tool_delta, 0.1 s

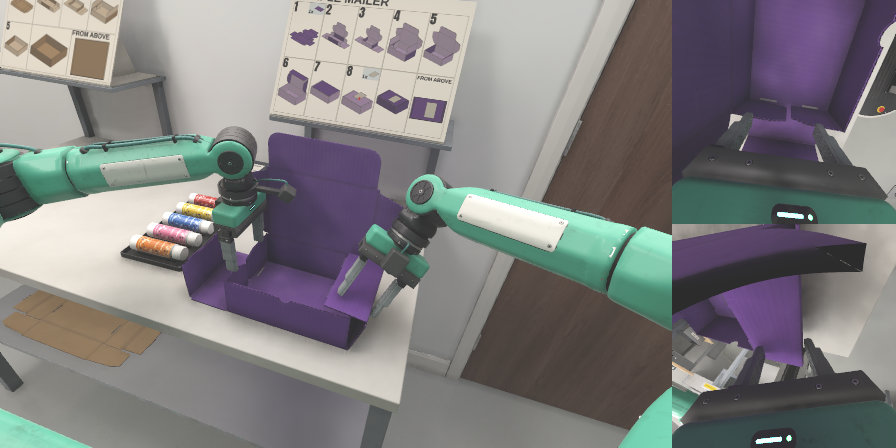R 72 432 421, -51 82 -27, 86 44 -26, 58. L -152 434 543, 1 100 2, -32 2 -95, 90. Base. Camera 521, 4 55 83, 100 -7 0

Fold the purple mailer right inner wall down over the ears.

R510491519488500505499 L500501513498499500501 B500500500
